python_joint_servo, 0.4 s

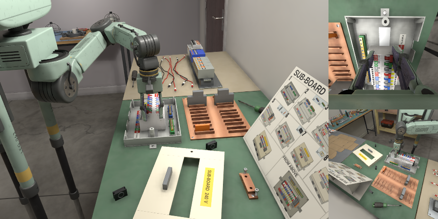R joints -75 105 75 137 -111 -89 -154, 538 17 78, 0 0 -100, -100 0 0, 44. Torso joints 616. Base. Camera 587 -812 527, -1 88 -47, 100 -3 -6
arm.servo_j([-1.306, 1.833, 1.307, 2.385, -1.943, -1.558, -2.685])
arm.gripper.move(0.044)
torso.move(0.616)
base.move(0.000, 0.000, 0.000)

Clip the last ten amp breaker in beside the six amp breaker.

arm.servo_j([-1.299, 1.819, 1.355, 2.395, -1.901, -1.536, -2.691])
arm.gripper.move(0.034)
